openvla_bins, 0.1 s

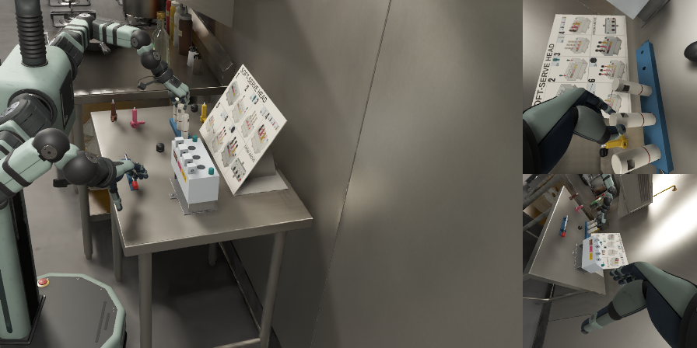R -313 40 1357, 22 69 69, 27 -72 64, 81, tips 13 -10 103, 18 89 104, 3 90 105, -11 90 102. L -289 -245 2084, 5 63 77, -90 -30 30, 10, tips 13 -22 104, 13 -53 105, 5 -36 58, -8 -34 51. Base. Camera 1954, 10 -82 -56

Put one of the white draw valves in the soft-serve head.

128 128 128 128 128 128 255 128 128 128 128 128 128 128 128 128 128 128 128 138 125 120 127 132 131 0 128 128 128 128 128 128 128 128 128 128 128 128 128 128 128
